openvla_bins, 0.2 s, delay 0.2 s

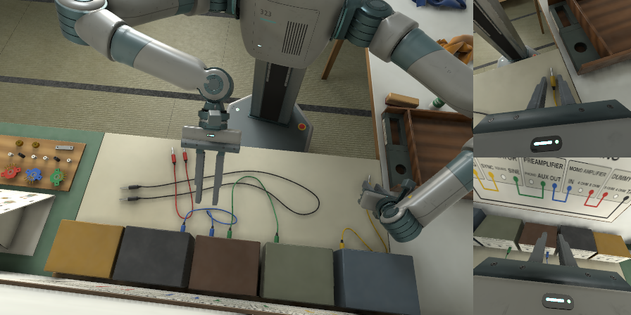R -69 95 670, -10 98 20, -99 -11 4, 28. L 442 96 938, 18 -25 95, 96 27 -11, 28. Camera 925, 1 -41 -91

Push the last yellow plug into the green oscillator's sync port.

128 128 128 128 128 128 55 128 128 129 128 128 128 55
